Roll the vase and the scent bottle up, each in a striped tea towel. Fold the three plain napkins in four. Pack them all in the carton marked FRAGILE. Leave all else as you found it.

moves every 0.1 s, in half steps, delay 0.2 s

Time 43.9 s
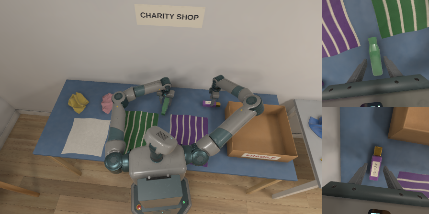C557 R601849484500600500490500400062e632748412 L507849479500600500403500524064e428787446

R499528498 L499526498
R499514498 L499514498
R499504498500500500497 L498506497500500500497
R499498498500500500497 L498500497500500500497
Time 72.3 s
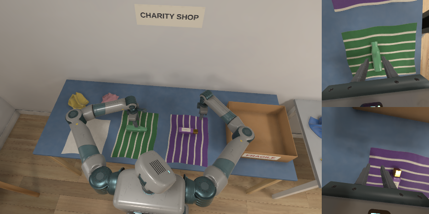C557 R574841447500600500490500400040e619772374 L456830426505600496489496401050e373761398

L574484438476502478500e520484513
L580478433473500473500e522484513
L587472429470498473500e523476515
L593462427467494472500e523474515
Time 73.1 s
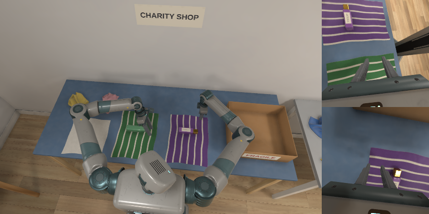C557 R574841447500600500490500400040e619772374 L485822403534587464486467407050e382752403

L600428451458474474500e532464513
L601426465458468476500e531462512
L600426481460462480500e537464513
L598430498461458484500e536464511
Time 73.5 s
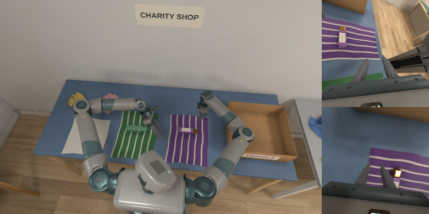C557 R574841447500600500490500400040e619772374 L503810393553569450491446416050e388745406

L592436514463454487500e534462509
L585448531464448492500e535460507
L577458550466446495500e534458505
L568470564469442498500e535460504
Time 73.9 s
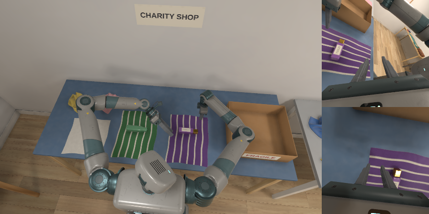C557 R574841447500600500490500400040e619772374 L521798393571551452506428431050e394736408

L556482576472442503500e534458502
L542496584475440506500e533458501
L528508591478440511500e532458499
L513518595481440514500e530460497
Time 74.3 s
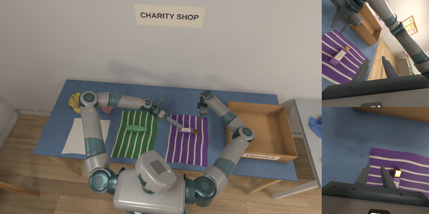C557 R574841447500600500490500400040e619772374 L533793405585544470527416452050e400728408

L500526594483442517500e530464497
L487530590484444519500e529462496
L476534585487448520500e531460495
L467534579490450520500
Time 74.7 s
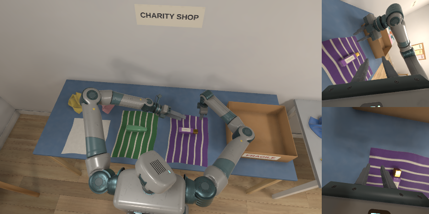C557 R574841447500600500490500400040e619772374 L536797422587550496548415477050e405721407

L459534573490454520500
L455532563491458519500e522468493
L453528554494464519500e521474495
L453526544496468518500e519478496
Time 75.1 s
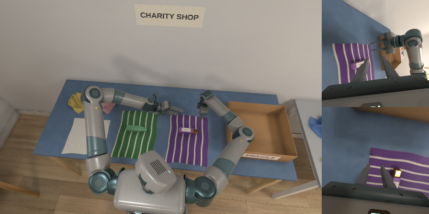C557 R574841447500600500490500400040e619772374 L530804437578560517561421500050e410714406

L457522536496472515500e519480496
L463516527497476512500e519482496
L470512520497482510500e515486497
L477508512498488507500e513490498
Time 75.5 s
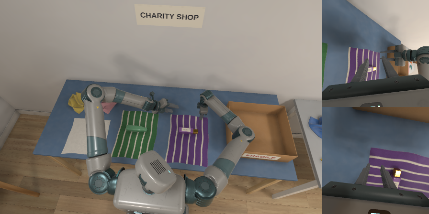C557 R574841447500600500490500400040e619772374 L522809445567568529567428516050e412711405

Le510494500
hold
hold
hold
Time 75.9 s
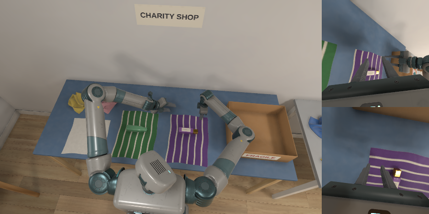C557 R574841447500600500490500400040e619772374 L519810447562571533568430521050e413709405

hold
hold
hold
L496498498
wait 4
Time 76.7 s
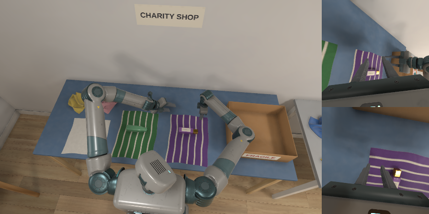C557 R574841447500600500490500400040e619772374 L518810448562571533569430521050e413709404

L499500498498498501500
L499504506497492500500
L505510524494480499500
L510518547492466499500
L517524567486452498500e548540522
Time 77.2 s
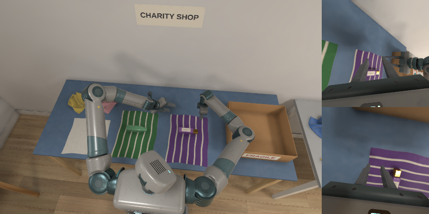C557 R574841447500600500490500400040e619772374 L518811448561572534568431524050e414710405

L520534575483440497500e559556526
L517544577479428495500
L515554571475418493500
L512562556471410494500e585584524
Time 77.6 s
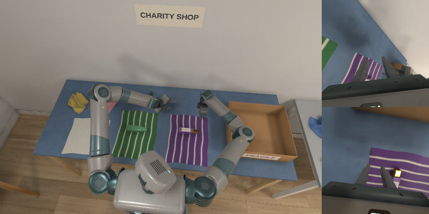C557 R574841447500600500490500400040e619772374 L522816461550575544556434550050e423718409

L509574533466404495500e587596520
L508580507462402496500e590598513
L516564488466426505500e585598507
L525538477469462515500e574596503
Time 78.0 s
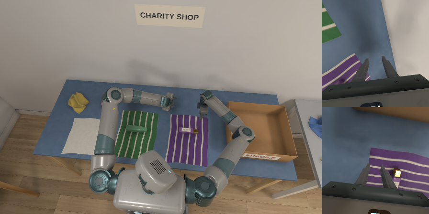C557 R574841447500600500490500400040e619772374 L524827470529582550521444580050e434729412

L527522465468490521500e563590498
L522518452463504520500e556584496
L516520441460510517500e554578492
L511518437460512513500e544568490
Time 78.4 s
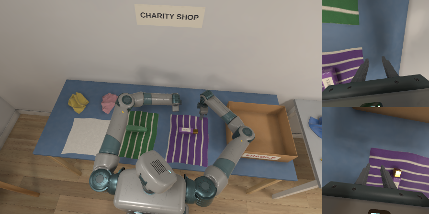C557 R574841447500600500490500400040e619772374 L529836466506594535497466594050e450749413

L509516438462514509500e538560487
L504512445466512505500e532548489
L502510456474508502500e528538491
L500504473484504502500
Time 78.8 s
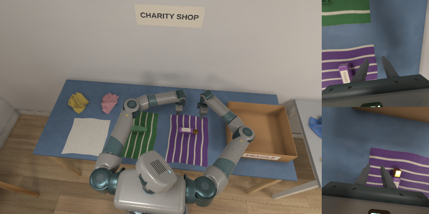C557 R574841447500600500490500400040e619772374 L531839457501599512505487599050e455757412

L499498488493502500500
hold
L498498497
hold
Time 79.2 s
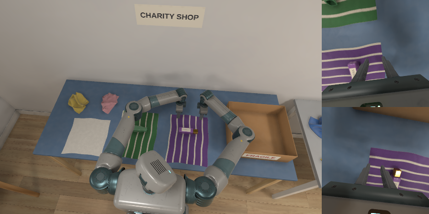C557 R574841447500600500490500400040e619772374 L532841451500600500510500600050e457761411

hold
R499506498 L499506498
R499514498 L499514498502500499497
R500526500 L497526500
R500534500 L497536500500500500495
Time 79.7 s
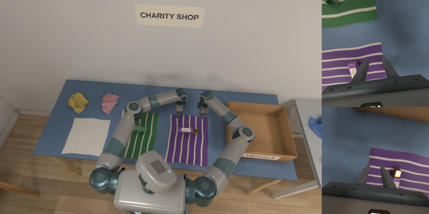C557 R574842447500600500490500400040e619773374 L532842451500600500510500600048e457762411

R500542500 L497544502
R500546500500500497500 L498546501
R501546502 L498546501502500499500
R501540502 L498542501502500499497
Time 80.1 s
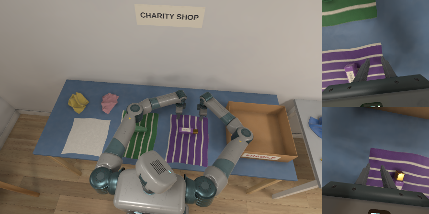C557 R575850448500600500490500400040e617777374 L532850452500600499510501600043e459767409

R500532500 L496534501
R500524500 L497524500
L497512500
hold
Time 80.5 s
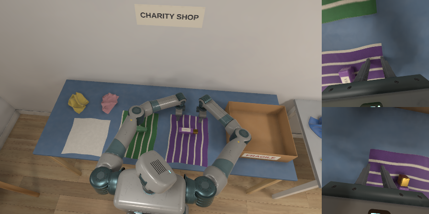C557 R575856448501600500490500400040e616780374 L532856452500600500510500600040e460771409

R498498497
R498498497
hold
hold
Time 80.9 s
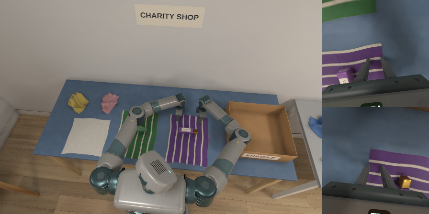C557 R575857448501600500490500400040e616780374 L532857453500600500510500600040e460772408

hold
hold
R496496498
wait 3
R499498498
R499500498 L498500497
R499504498 L498504497
R498506497 L498506497
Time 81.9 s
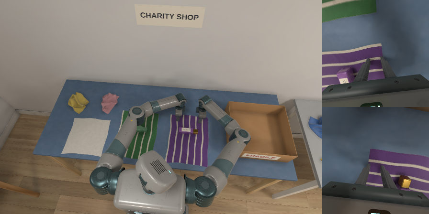C557 R575857448501600500490500400040e616780374 L532857453500600500510500600040e460772408

R498506497 L498506497
R499506498 L498508497
R499506498500500500494 L498506497500500500493
hold
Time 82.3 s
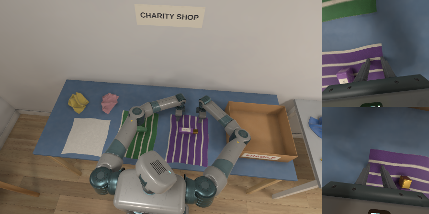C557 R575858448501600500490500400040e616781374 L532858453500600500510500600040e460772408

hold
hold
R499504498500500500494 L499504498500500500495
hold
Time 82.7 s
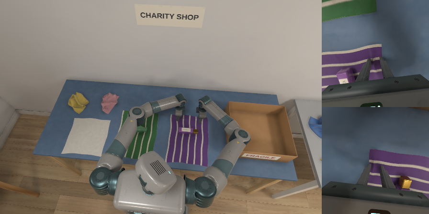C557 R575858448501600501490501400034e616781374 L532858453500600501510499600033e461773408

R499504498500500500494 L497504500500500500494
hold
R499504498500500500494 L496504498500500500494
hold
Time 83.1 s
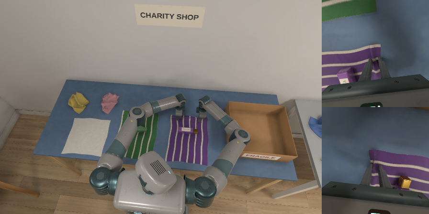C557 R575858448500600501490501400022e616781374 L532858453500600501510499600023e461773408

R498504497499500498494 L498504497500500500494
hold
R498504497500500500497 L498504497500500500497
hold
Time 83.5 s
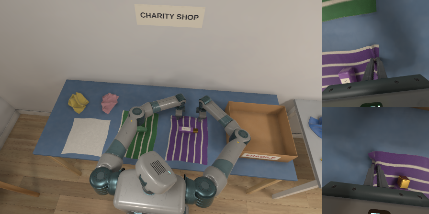C557 R575858448500600501490501400011e616781374 L532858453500600501510499600011e461773408

R500506497500500500495
hold
R500504497
hold
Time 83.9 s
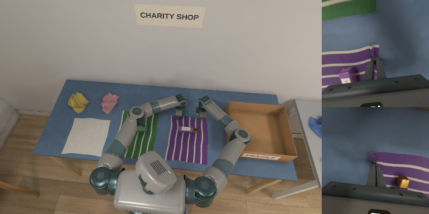C557 R575858448500600501490501400002e616781374 L532858453500600501510499600008e460773408

hold
hold
hold
R500506497
hold
hold
R500504497
hold
L496506498
R500506497
L496504498
hold
R500504497
hold
hold
R500506497 L498506497
hold
L498504497
R500504497
hold
hold
R500506497
hold
hold
R500504497
L496506498
hold
R500506497 L496504498
hold
hold
R500504497
L498506497
hold
R500506497
L496504498
hold
hold
R500504497
hold
L498506497
R500506497
L498504497
hold
R500504497
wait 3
R500506497
hold
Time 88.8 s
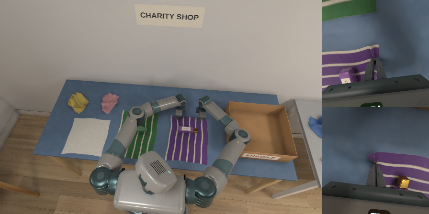C557 R575858448500600501491501400002e616781374 L532858453500600501510499600008e460773408

hold
R500500493 L495500494
R499494488 L496494491
R498484484 L495484484
R497472480503502500500 L496472481503502500500
R496460478510502500500 L495462479509502498500
R496458478514500499500 L495458479516500498500
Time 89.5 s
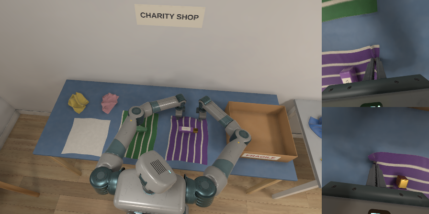C557 R575857447501600501490501400002e618780372 L532857451500600501510499600007e458771409

R496458478519500499500 L495458479519500499500
R497460480520500497500 L495462476520500497500
R496466478522500499500 L495466476520500497500
R495470476523500498500 L497470475522500496500e476470508
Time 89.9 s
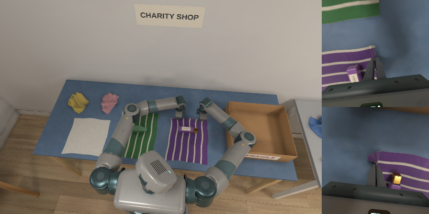C557 R574851444501600509490509401002e623779368 L531850448501600509510491599007e452767411

R497474475523500498500 L497474475523500498500e486474505
R497474475525500497500 L495474474523500498500
R495476474525500497500 L494478472523500498500
R494480472525500497500 L494480475523500498500
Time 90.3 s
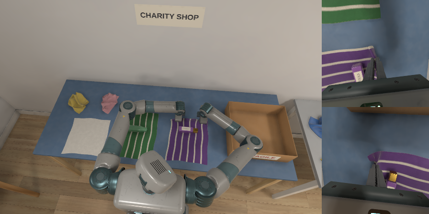C557 R574845440503597523490523403002e630777361 L531845444503597524510476597007e447762413

R496484471523500498500 L494482472523500498500
R496486471524500499500 L496486471524500499500
R496490471526500498500 L496490471524500499500
R496492471525500497500 L496492471524500499500
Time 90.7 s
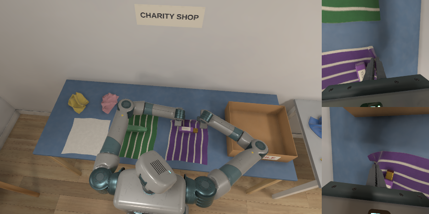C557 R574841434504592540490540409002e636778352 L530841439504592540509460591008e445758413

R496494471525500497500 L495494469525500497500
R495496469525500497500 L495496469525500497500
R495498469526500498500 L493498468525500497500e522504496
R495498469526500498500 L495498469526500498500
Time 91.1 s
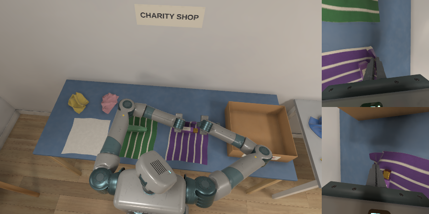C557 R573840430505585552491552415002e639779347 L530840434505585552509448585008e446758413

R496498471525500497500 L495498469526500498500
R496500471525500497500 L496500471524500499500
R495504474525500497500 L494506472523500498500
R495510474526500498500 L495512474524500499500
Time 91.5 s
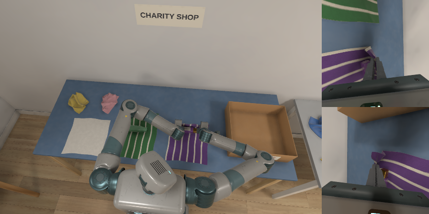C557 R573840424507575566492567426002e642784338 L529840428507574566508433574008e451760412

R495514474526500498500 L495516474526498498500
R497518475525500497500e502528466 L497518475526498498500
R495518476525500497500 L495518476525500497500
R495520479522500496500 L495520479522500496500
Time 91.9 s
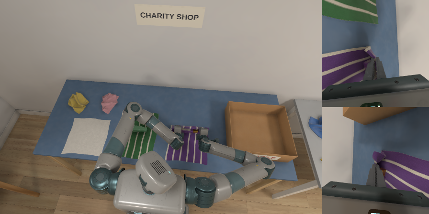C557 R572842419508563577493577437002e643790331 L529842424507563577507422563008e458766410

R495518484519500499500 L495518484518500497500
R496514488513500498500 L498514487513500500500
R497506492509500498500
L498502494503500500500
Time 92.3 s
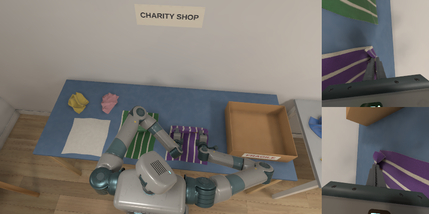C557 R572846416508553584494585448002e642795326 L529846420509552585505415552008e463772407

hold
R499498498
L497498500
hold
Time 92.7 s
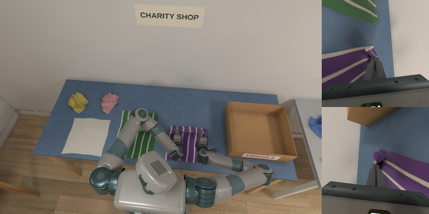C557 R572847416509551586495586450002e642795326 L529847420508551586506414550008e463773407

hold
L497498500
L496498501
hold
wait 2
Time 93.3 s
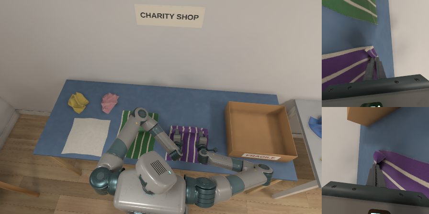C557 R572847416509551586495586450002e642795326 L528847420508551586506414550008e463772407

R499498498500500500528 L499498498500500500522
hold
hold
hold
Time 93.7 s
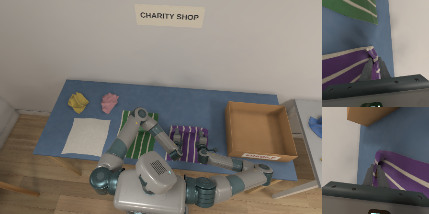C557 R572847416509551586494586449028e642795326 L528847420508551586506414550030e463772407

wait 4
L498498497
hold
hold
hold
R498496487497500500500 L498498487497500500503
R495494474494500499506 L497494472494498499506
R494490462490498500500 L494492462490498500500
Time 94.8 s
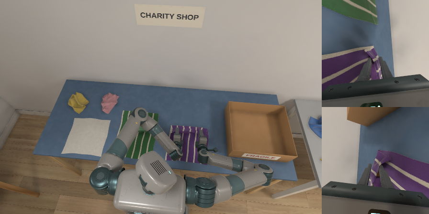C557 R572847415509551585494586449030e642795326 L528847420508551585506414551033e463772407

R494488458486498501511 L494488458487498500500e500492503
R491486467480500500500 L491486467480500500500
R489486481474500502506 L489484481476500501500
R484484492470500503500 L487484492474500502500
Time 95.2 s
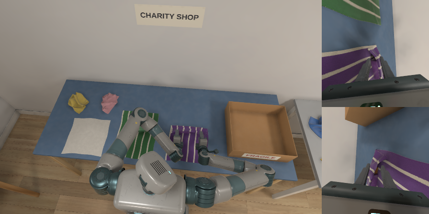C557 R571845408508558581495581442041e644793325 L528845413508558581505419558036e463772408

R484484495470500503505 L486484495474500502503
R484484495470500503500 L486482495475500503500
R485482496470500503505e491468549 L486482495475500503500
R484480502468500504500 L487480500474500502500
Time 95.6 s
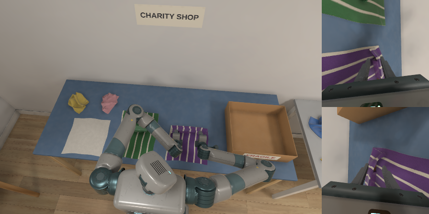C557 R569843408507571570494571430052e643789330 L526843412507569572506428569039e457768410

R482478506470500503506 L487480502474500502500
R481478511470500503500 L485478506474500502500
R481478514470500503505 L486478508474500502500
R481476519470500503500 L488478511474500502500
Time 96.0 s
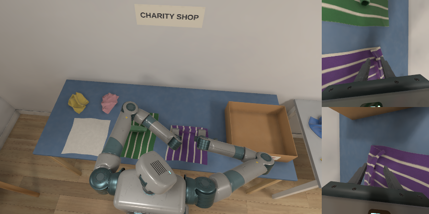C557 R566840408505584554492554416063e641783341 L523839412506581558508442581039e448763413

R483478520472500503500 L490478513477500502500
R484480519478500501500 L491482512481500501500
R489484516484500502500 L493486510487500500500
L495492506493500500500
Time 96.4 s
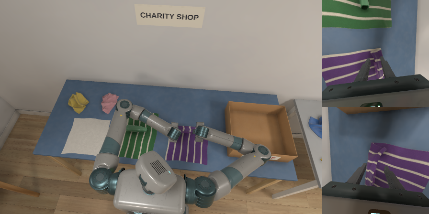C557 R563837412504592539492540409068e638780349 L522836414504589546508453588039e442760414

R497494502
hold
hold
R494498502497500500500 L487496502
